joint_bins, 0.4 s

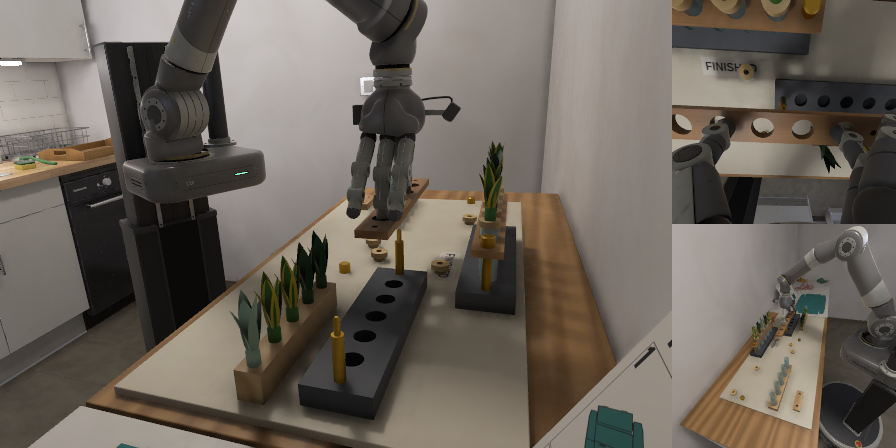R joints -24 29 -14 94 -11 67 49, 617 129 179, 0 -1 -100, 50 -87 1, 129, tips 0 -79 176, 30 124 158, 0 73 179, -30 124 157. Torso joints 811. Camera 1143 -422 380, -74 60 -30, 64 77 -5

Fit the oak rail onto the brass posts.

160 145 125 98 128 143 90 191 128 128 128 128 128 128 128 128 128 128 128 128 128
